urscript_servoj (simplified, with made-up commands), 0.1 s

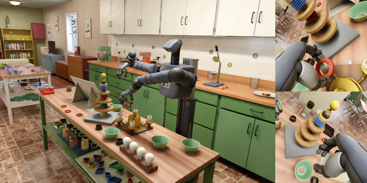R joints 102 65 -70 132 -96 88 -126, 429 -210 321, 0 0 -100, 98 21 0, 25, tips 15 27 125, 24 66 125, 6 67 125, -10 41 66, -22 39 59. L joints 111 40 -115 116 78 -40 37, 495 60 173, 0 -1 -100, -68 73 0, 48, tips 15 -16 124, 23 -79 125, 6 -79 125, -10 -42 57, -22 -42 51. Torso joints 629. Base. Camera 1037 1418 663, -41 -88 -26, -91 41 3
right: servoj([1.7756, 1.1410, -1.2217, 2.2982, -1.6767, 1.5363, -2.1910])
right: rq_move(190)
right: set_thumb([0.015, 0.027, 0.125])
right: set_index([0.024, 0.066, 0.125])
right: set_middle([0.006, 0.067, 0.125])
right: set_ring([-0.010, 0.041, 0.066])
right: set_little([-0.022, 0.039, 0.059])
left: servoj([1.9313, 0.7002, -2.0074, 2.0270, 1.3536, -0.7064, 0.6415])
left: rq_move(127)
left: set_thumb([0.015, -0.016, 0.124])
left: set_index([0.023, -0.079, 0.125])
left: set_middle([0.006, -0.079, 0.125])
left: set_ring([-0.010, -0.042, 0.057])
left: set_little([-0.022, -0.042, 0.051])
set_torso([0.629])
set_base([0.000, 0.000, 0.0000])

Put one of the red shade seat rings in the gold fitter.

right: servoj([1.7744, 1.1416, -1.2228, 2.3003, -1.6791, 1.5356, -2.1899])
right: set_ring([-0.010, 0.041, 0.065])
right: set_little([-0.021, 0.039, 0.059])
left: servoj([1.9562, 0.8179, -2.0538, 2.0592, 1.2860, -0.7372, 0.7227])
left: rq_move(166)
left: set_thumb([0.016, -0.033, 0.121])
left: set_index([0.023, -0.070, 0.124])
left: set_middle([0.006, -0.071, 0.123])
left: set_little([-0.021, -0.041, 0.052])
set_torso([0.630])
